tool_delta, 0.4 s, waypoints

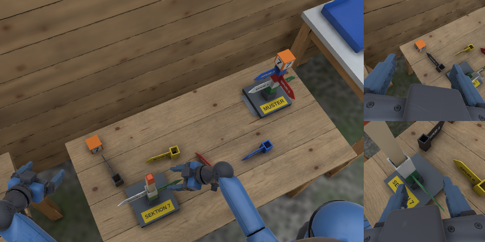R 19 1318 418, -73 67 10, 14 0 99, 62. L -376 1087 364, 18 64 74, 97 0 -23, 94. Base. Camera 1504, 4 89 45, 100 -4 0

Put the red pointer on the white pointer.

R467515484461500535500 L500500500 B500500500
